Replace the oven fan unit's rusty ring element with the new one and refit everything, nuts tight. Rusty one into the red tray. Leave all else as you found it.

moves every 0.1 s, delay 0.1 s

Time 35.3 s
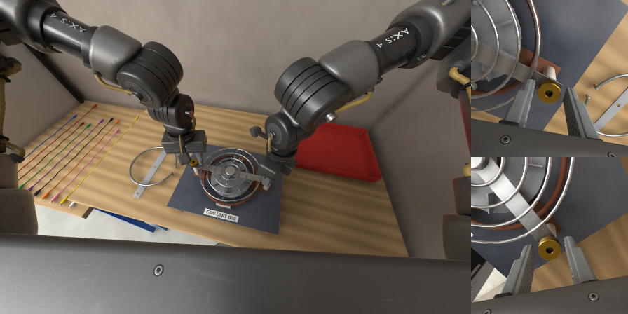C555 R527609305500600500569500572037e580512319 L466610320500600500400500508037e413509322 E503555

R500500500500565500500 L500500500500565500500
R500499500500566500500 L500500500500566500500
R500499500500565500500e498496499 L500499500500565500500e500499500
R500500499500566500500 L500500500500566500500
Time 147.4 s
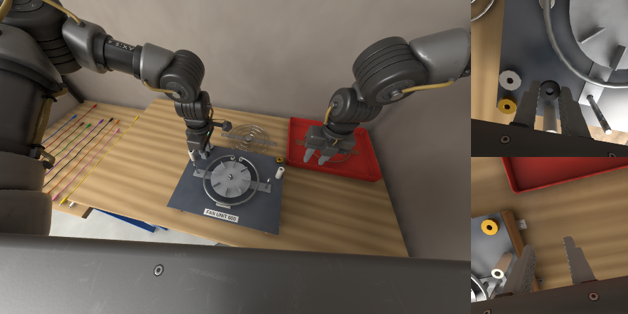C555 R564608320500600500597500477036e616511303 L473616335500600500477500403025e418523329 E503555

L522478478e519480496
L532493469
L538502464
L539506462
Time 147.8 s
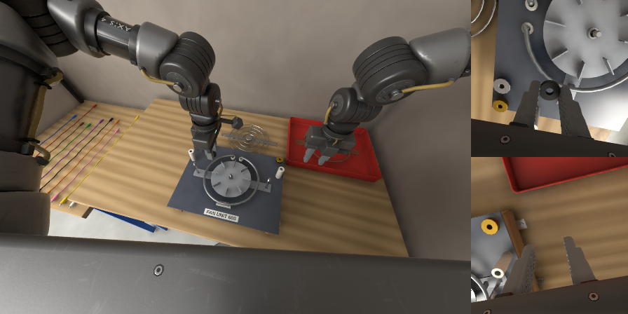C555 R564608320500600500597500477036e616511303 L482609326500600500477500403025e425514327 E503555

L536507464
L526510473
L516514483
L507514493
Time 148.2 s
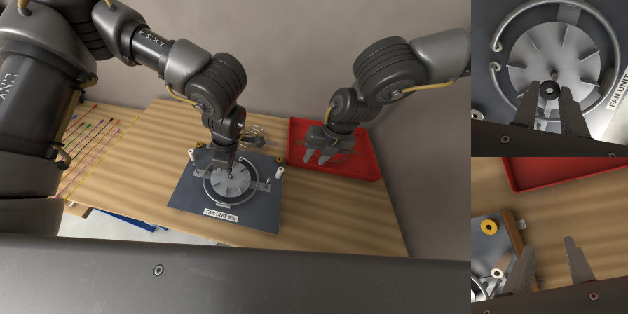C555 R564608320500600500597500477036e616511303 L495613313500600500477500403025e442518329 E503555

L502511498
hold
hold
L500500500
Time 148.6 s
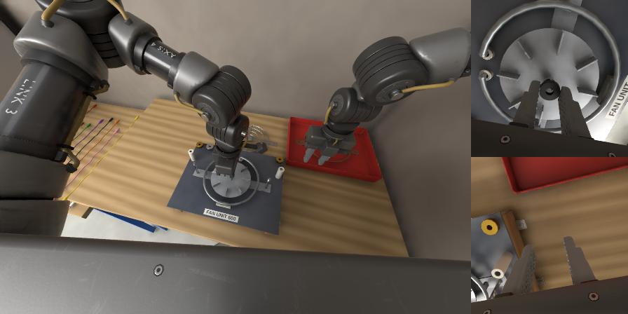C555 R564608320500600500597500477036e616511303 L496616312500600500477500403025e444520329 E503555

hold
hold
L500505500
L500510500
L500511500
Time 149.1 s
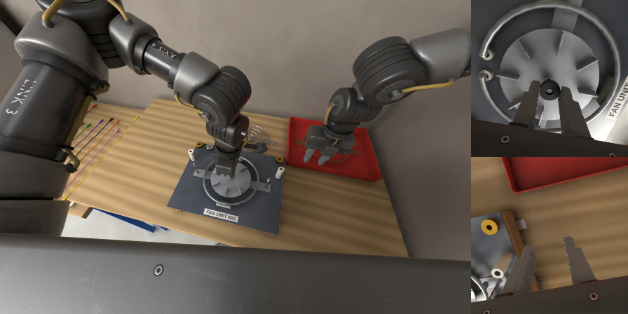C555 R564608320500600500597500477036e616511303 L496616312500600500477500403025e444520330 E503555

L500508500
L500504500
L500502500500500500515
hold
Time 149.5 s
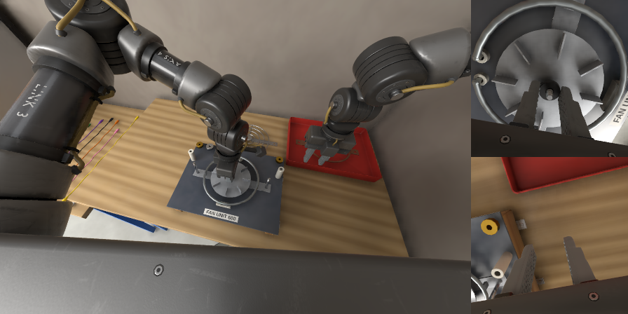C555 R564608320500600500597500477036e616511303 L496620313500600500477500403025e445523330 E503555

hold
hold
hold
hold
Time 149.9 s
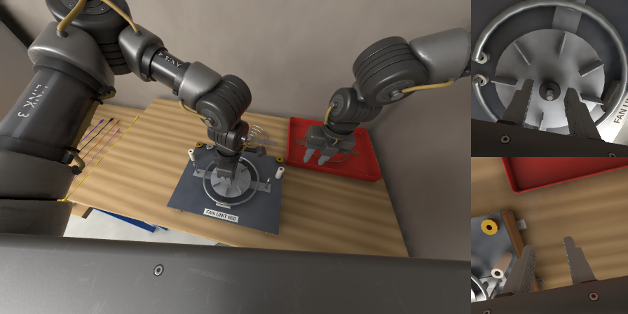C555 R564608320500600500597500477036e616511303 L496620313500600500477500403040e445524330 E503555

L500489499e499488497
L499478501
L495472508
L489476516500500500503
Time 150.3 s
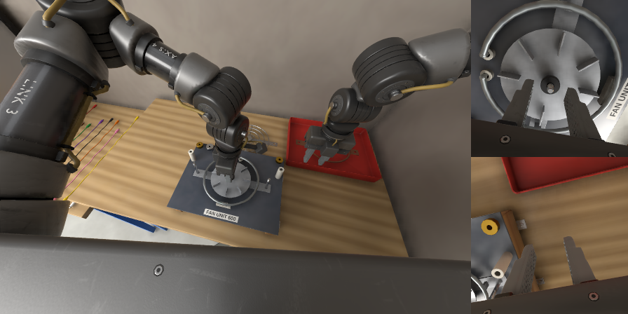C555 R564608320500600500597500477036e616511303 L496615313500600500477500403040e444520329 E503555

L482487529
L476501540
L471511547
L470514548e471510502
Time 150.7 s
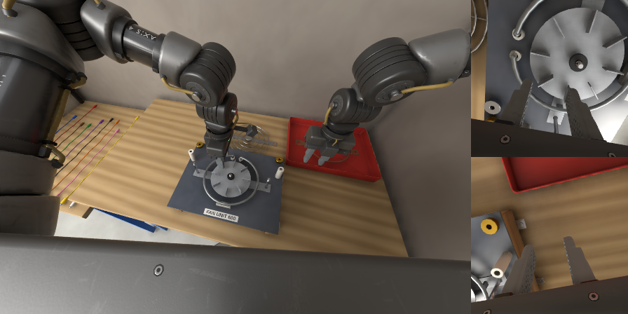C555 R564608320500600500597500477036e616511303 L489611325500600500477500403043e434517329 E503555

L471513548
L473512545501500500500
L477510537
L484508526
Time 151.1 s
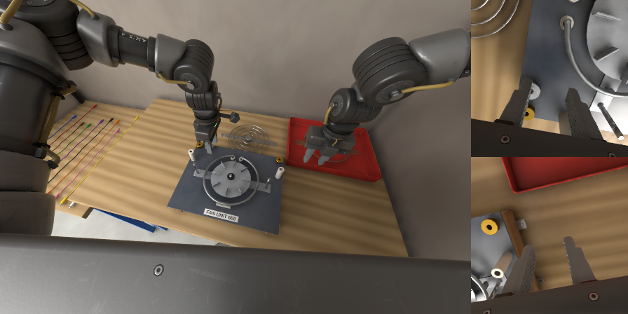C555 R564608320500600500597500477036e616511303 L477616343500600500477500403043e424521330 E503555

L492504514
hold
hold
hold
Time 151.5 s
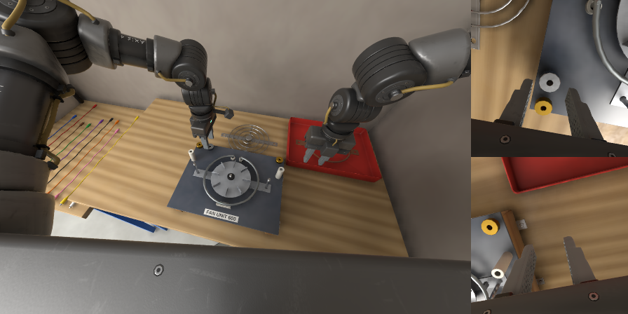C555 R564608320500600500597500477036e616511303 L474618348500600500477500403043e422523330 E503555

hold
L500510500
L500518500
L500521499
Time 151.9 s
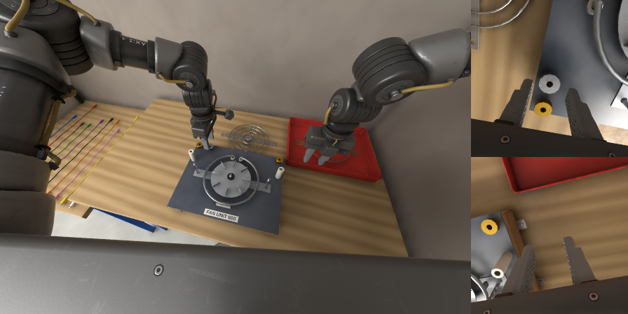C555 R564608320500600500597500477036e616511303 L474620348500600500477500403043e422524330 E503555

L500516500
L500509500
L500503500500500500481
hold
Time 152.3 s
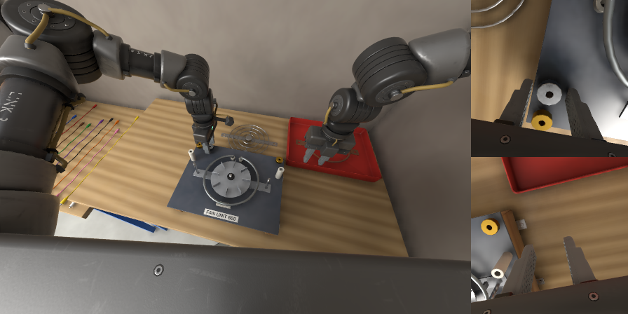C555 R564608320500600500597500477036e616511303 L474626348500600500477500403043e423529331 E503555

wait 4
L500500500500500500495
hold
hold
L500489499
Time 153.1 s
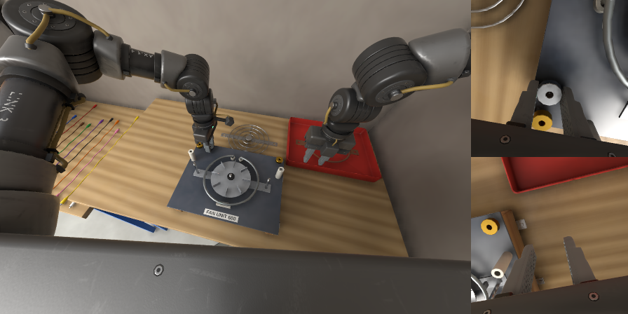C555 R564608320500600500597500477036e616511303 L474626348500600500477500403028e423529331 E503555

L501478498500499500500e499482495
L506469490500493500500
L512469479500486500500
L521477466500476500500
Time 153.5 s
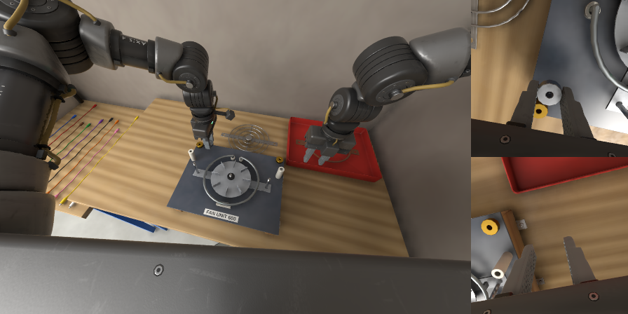C555 R564608320500600500597500477036e616511303 L476617346500600500483500402028e423523330 E503555

L527487456500469500500
L530494451499465500500e525497502
L530495450499464500500e530497501
L530496452499465500500e534497500
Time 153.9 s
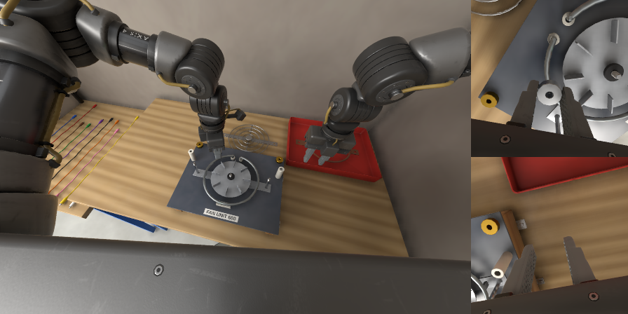C555 R564608320500600500597500477036e616511303 L486612329500600500524500403028e428520329 E503555

L527497455500468500500
L520503467500476499500
L512509479500485499500
L505512491499493500500
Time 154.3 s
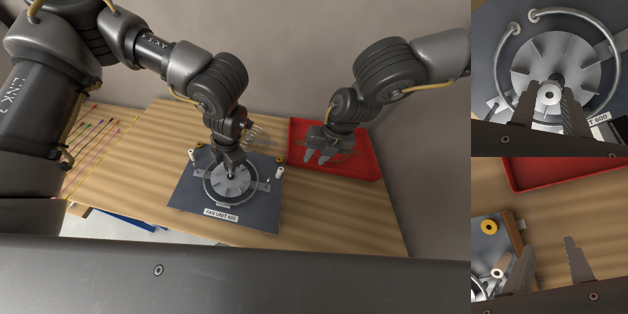C555 R564608320500600500597500477036e616511303 L496612313500600501560501420028e442520330 E503555

L501510497
hold
hold
hold
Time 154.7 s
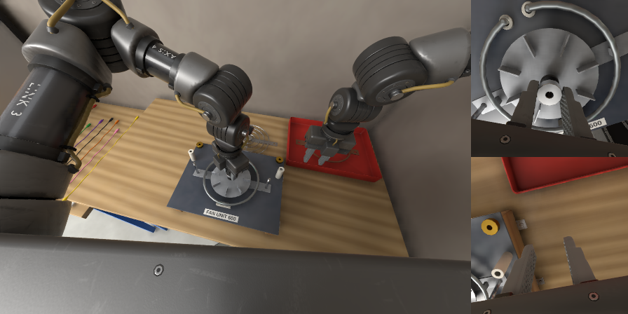C555 R564608320500600500597500477036e616511303 L496615312500600500561500421028e444522330 E503555

L500501500500497500500
L500503500500494500500
L500504500500492500500
L500503500500497500500
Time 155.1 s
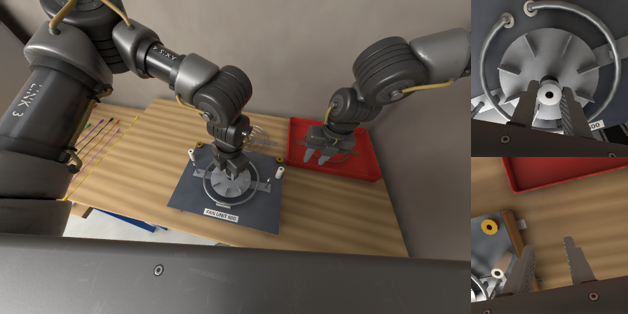C555 R564608320500600500597500477036e616511303 L496616312499600500565500424027e444523330 E503555

L500502500500520499500
L500502500500546499500
L501502500500562500500e501495499
L501502500500566500500
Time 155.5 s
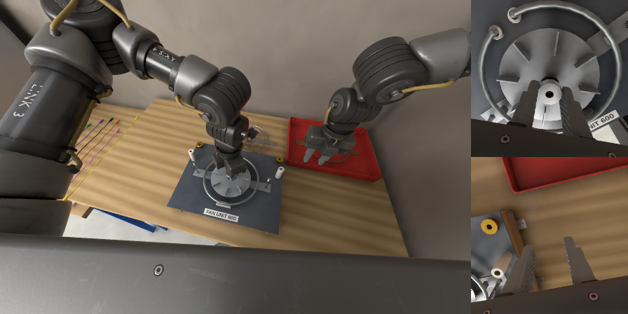C555 R564608320500600500597500477036e616511303 L496616313500600500535500406027e443524331 E503555

L501502500500567500500
L501502500500566500500e503495498
L501502500500567500500
L501502499500566500500
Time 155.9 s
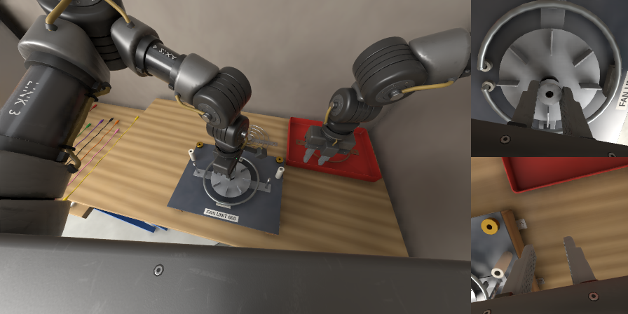C555 R564608320500600500597500477036e616511303 L496616313500600500450500414027e444521330 E503555

L500502499500567500500
L500502499500567500500e502495498
L500502499500568500500
L500502499500567500500
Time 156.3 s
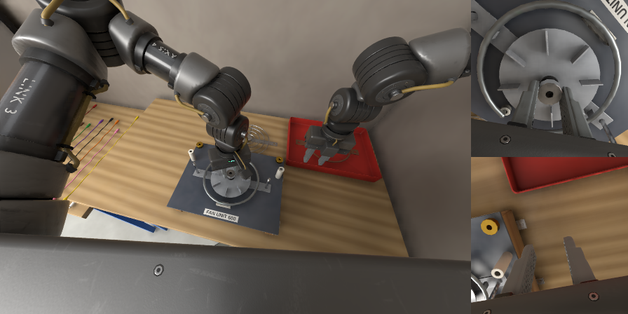C555 R564608320500600500597500477036e616511303 L496616313500600500401500485027e444519329 E503555

L500502499500567500500
L500502499500567500500e503495498
L500502499500567500500
L500502499500567500500
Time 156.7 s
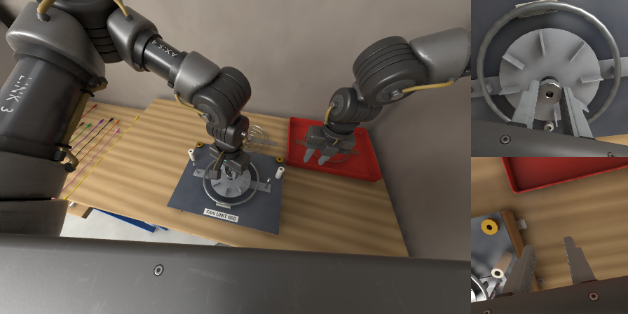C555 R564608320500600500597500477036e616511303 L496616313500600500426500567027e445517329 E503555

L500502499500567500500
L500502499500567500500e503494498
L500502499500566500500
L500502500500566500500
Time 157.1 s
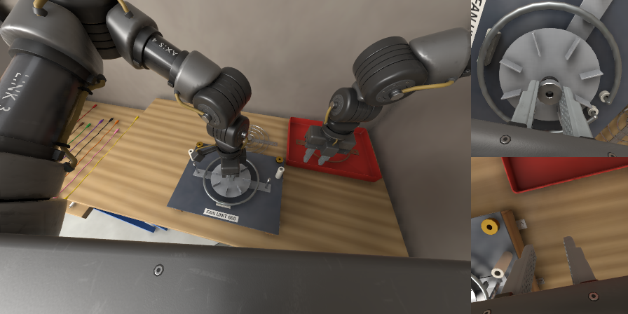C555 R564608320500600500597500477036e616511303 L496616313500600500506500600027e446516328 E503555

L500502500500567500500
L500502500500566500500e504494497
L500502500500567500500
L500502500500563500512
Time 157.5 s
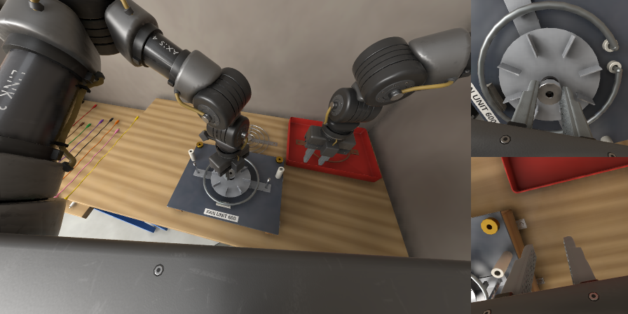C555 R564608320500600500597500477036e616511303 L496616313500600500581500558027e447514327 E503555

L500502500500542500500
hold
hold
L500500499500496500500
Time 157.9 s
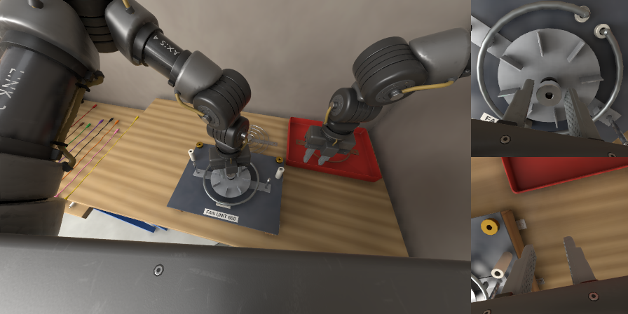C555 R564608320500600500597500477036e616511303 L496617312500600500599500514039e447512326 E503555

L500499499500476500500
L500499500500453500500e499502501
L499500500500438500500
L499500500500435500500
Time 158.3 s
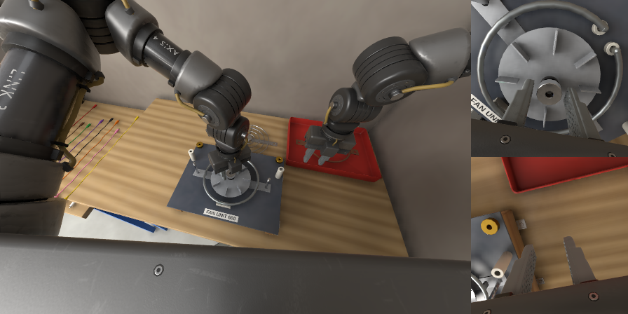C555 R564608320500600500597500477036e616511303 L496617312500600500585500552039e447513327 E503555

L500500500500434500500
L500500500500433500500e499504501
L500500500500434500500
L500500500500435500500
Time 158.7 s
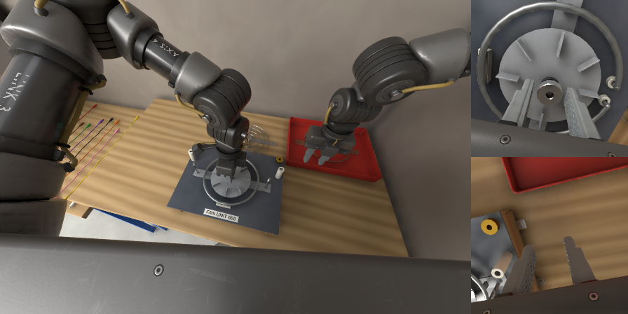C555 R564608320500600500597500477036e616511303 L496617312500600500513500599039e446515328 E503555

L500499500500435500500
L500500500500435500500e499504502
L500500500500434500500
L500500500500434500500
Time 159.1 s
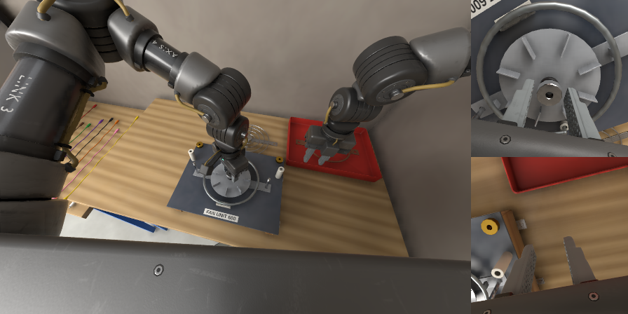C555 R564608320500600500597500477036e616511303 L496617312500600500431500573039e445517328 E503555

L500500500500434500500e498505502
L500500500500434500500
L500500499500435500500
L500500499500434500500e500504501
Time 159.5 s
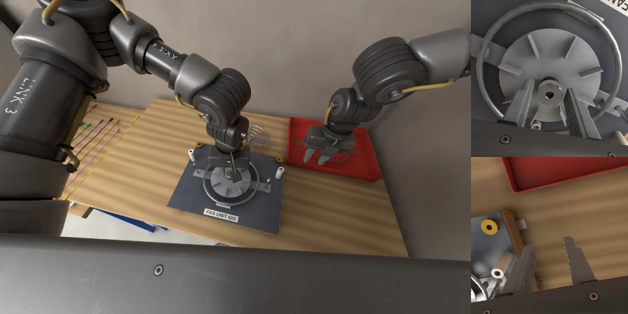C555 R564608320500600500597500477036e616511303 L496617313500600500400500492039e444519329 E503555

L500500500500434500500
L500500500500434500500
L500499500500435500500e500503501
L499500500500435500500
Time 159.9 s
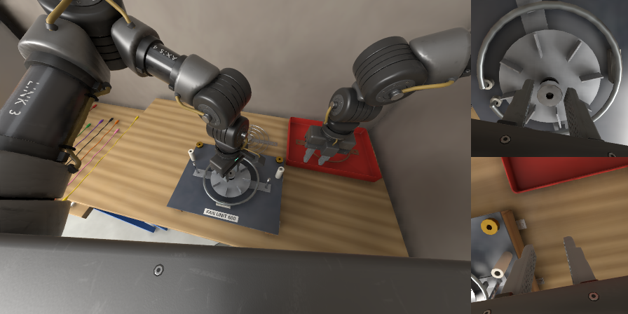C555 R564608320500600500597500477036e616511303 L496617312500600500443500418039e444521330 E503555

L500500500500434500500
L500500499500433500500
L500499500500434500500e499503501
L500500500500438500485
